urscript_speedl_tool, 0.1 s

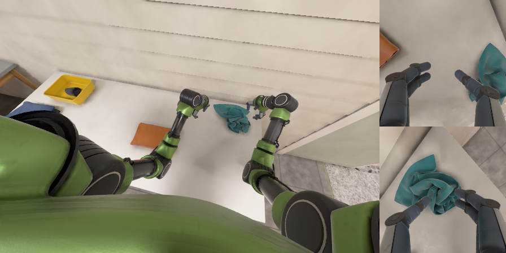R 395 660 462, 4 98 19, 60 13 -79, 46, tips 0 -32 145, 12 31 147, -12 31 146. L 65 665 464, 2 99 14, 83 -9 55, 46, tips 0 32 146, 12 -31 147, -12 -31 147. Base. Camera 1611, 0 88 48, 100 0 0

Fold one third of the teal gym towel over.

speedl(in_tool([0.130, -0.032, 0.077, 0.03, 0.16, -0.19]), a=5) # right
rq_move(161) # right
set_thumb([0.000, 0.000, 0.000]) # right
set_index([0.000, 0.000, 0.000]) # right
set_middle([0.000, 0.000, 0.000]) # right
speedl(in_tool([0.051, 0.176, 0.065, -0.02, 0.14, 0.22]), a=5) # left
rq_move(162) # left
set_thumb([0.000, 0.000, 0.000]) # left
set_index([0.000, 0.000, 0.000]) # left
set_middle([0.000, 0.000, 0.000]) # left
set_base([0.000, 0.000, 0.00])
